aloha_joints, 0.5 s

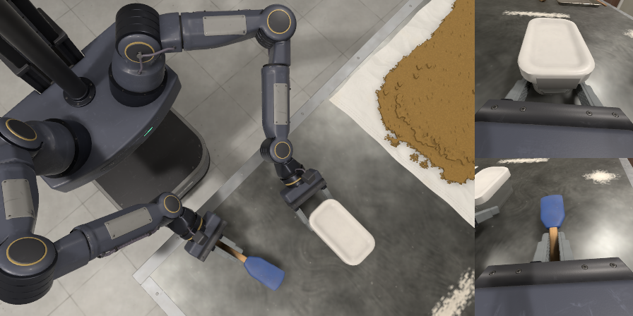R joints 2 60 27 109 27 -52 126, 593 -6 48, 85 20 -49, 22 -98 -1, 15. L joints -129 -80 -118 94 11 -36 84, 691 227 17, 91 -12 -39, -13 -99 -1, 76. Torso joints 470. Camera 593 14 1045, -17 16 -97, 71 70 -1
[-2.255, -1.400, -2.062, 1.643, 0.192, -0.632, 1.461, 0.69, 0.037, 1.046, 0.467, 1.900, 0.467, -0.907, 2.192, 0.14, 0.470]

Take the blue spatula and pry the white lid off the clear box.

[-2.255, -1.400, -2.062, 1.643, 0.194, -0.631, 1.462, 0.60, 0.288, 1.001, 0.541, 1.845, 0.071, -0.443, 2.163, 0.00, 0.470]
